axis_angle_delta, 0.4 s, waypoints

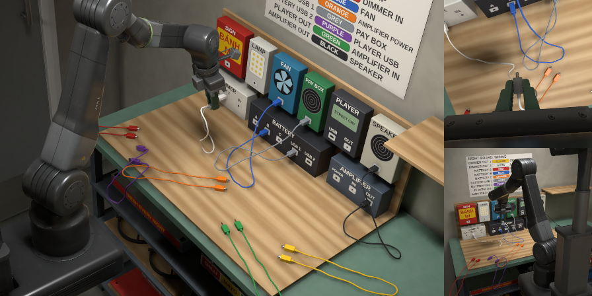R 603 76 227, 22 -3 -97, -18 -98 -1, 15. Base. Camera -456 -1138 1357, 53 58 -63, 77 -63 7

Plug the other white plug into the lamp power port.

position: 8.9 6.5 -2.3; rotation: -0.07 -0.48 0.88 12.8; gripper: 0.0
base: 0.0 0.0 0.0
